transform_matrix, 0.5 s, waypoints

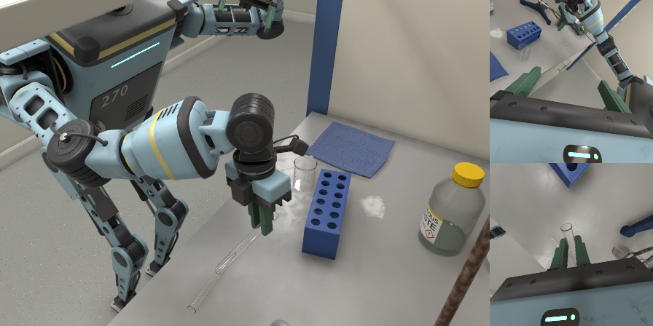R 677 -246 124, 11 0 -99, 95 -28 11, 15. L 390 155 321, 32 -84 -44, -79 -49 36, 110. Camera 931 -702 672, -42 66 -62, 85 53 -1
right matrix: 0.275 0.955 0.113 0.677 0.961 -0.276 -0.005 -0.246 0.026 0.110 -0.994 0.124; gripper: 0.015
left matrix: 0.516 -0.794 0.321 0.390 -0.230 -0.490 -0.841 0.155 0.825 0.361 -0.435 0.321; gripper: 0.110

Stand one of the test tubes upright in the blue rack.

right matrix: 0.420 0.788 0.450 0.697 0.741 -0.584 0.332 -0.197 0.524 0.194 -0.829 0.191; gripper: 0.000
left matrix: 0.516 -0.794 0.321 0.390 -0.230 -0.490 -0.841 0.154 0.825 0.360 -0.435 0.321
